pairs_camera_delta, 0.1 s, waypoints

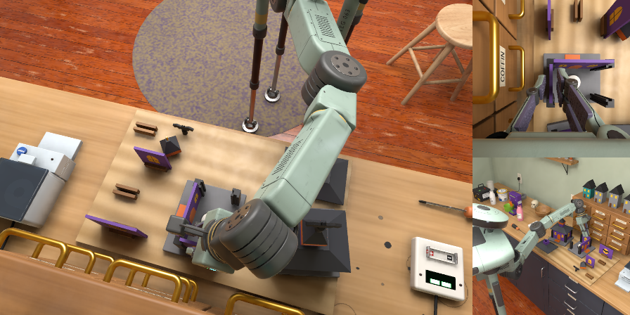R -74 159 574, -41 27 87, 26 -88 39, 20. Base. Camera 713, -1 -41 -91

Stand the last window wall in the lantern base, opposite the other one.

position x=-28 y=-51 z=-6 rotation rx=-0.3 ry=+0.1 rz=-0.1 grip=+4 | base forward=+1 left=+0 turn_left=+0.0
